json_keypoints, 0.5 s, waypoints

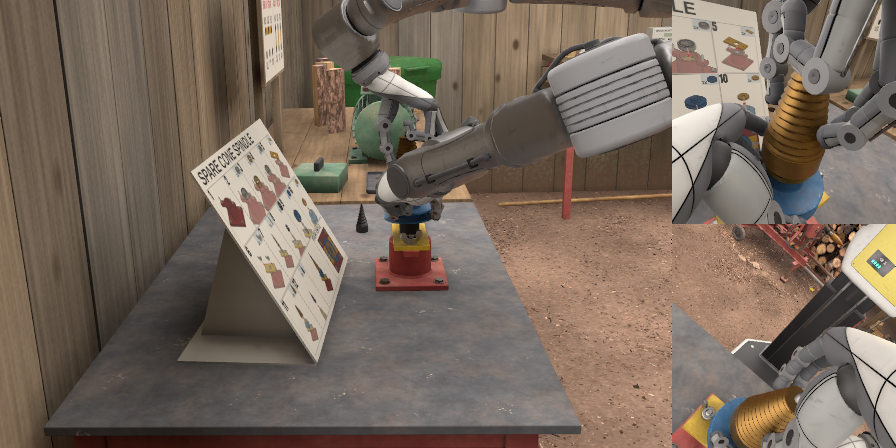R 613 -76 211, 0 2 -100, -99 -13 0, 44, tips 13 19 134, 26 79 136, 7 80 135, -11 43 70. L 608 -73 122, -22 -68 -70, -94 35 -5, 42, tips 13 -13 133, 29 -95 135, 7 -49 67, -11 -47 60. Base. Camera 665 1177 474, 6 -96 -29, -100 -5 -3
{"right": {"points": [613.1, -78.4, 331.3, 645.0, -71.7, 211.5, 581.5, -79.9, 211.2], "thumb": [13.5, 19.5, 134.2], "index": [25.6, 79.3, 135.6], "middle": [6.7, 80.2, 135.3], "ring": [-10.6, 43.4, 70.1]}, "left": {"points": [634.8, 8.4, 205.5, 579.1, -62.4, 120.3, 637.4, -84.3, 123.2], "thumb": [12.5, -13.2, 133.3], "index": [28.9, -94.9, 135.0], "middle": [6.9, -48.5, 67.3], "ring": [-10.9, -46.9, 60.2]}, "base": [0.0, 0.0, 0.000]}

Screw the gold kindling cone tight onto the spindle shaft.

{"right": {"points": [613.2, -77.5, 332.1, 642.7, -71.7, 212.2, 584.5, -83.4, 212.0], "thumb": [14.6, 24.2, 134.2], "index": [25.6, 79.3, 135.7], "middle": [6.7, 80.0, 135.3], "ring": [-10.6, 43.4, 70.2]}, "left": {"points": [635.4, 8.0, 206.9, 586.5, -65.3, 122.0, 631.0, -82.0, 124.1], "thumb": [4.5, -62.1, 117.3], "index": [21.4, -39.4, 118.5], "middle": [7.0, -48.6, 67.2], "ring": [-10.9, -47.0, 60.2]}, "base": [0.0, 0.1, 0.000]}
